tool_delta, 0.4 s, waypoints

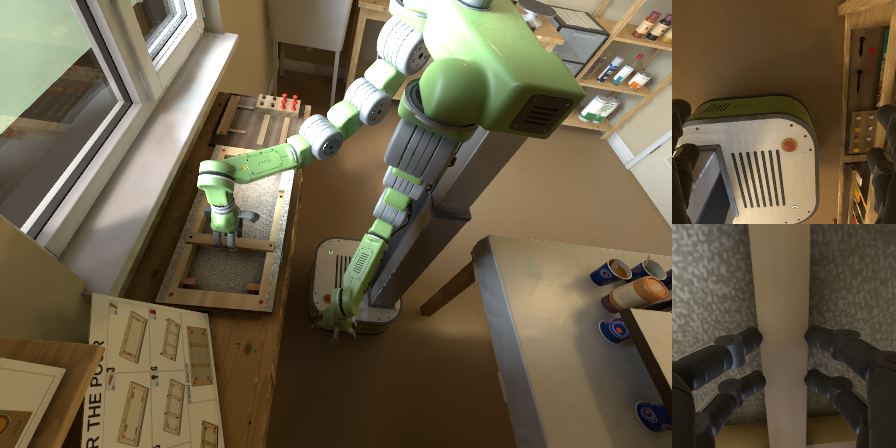R -200 808 468, 0 100 -8, -5 -8 -100, 29, tips 18 -22 146, 18 23 146, -18 23 146, -18 -22 146. L 143 1064 297, 0 100 0, -99 0 16, 126, tips 18 74 147, 18 -74 147, -18 -74 147, -18 74 147. Base. Camera 1636, 12 82 56, 99 -14 0

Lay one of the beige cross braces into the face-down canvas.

R501501506508499500485t500517494i500475490m500476491r500525491 L500500500 B500500500
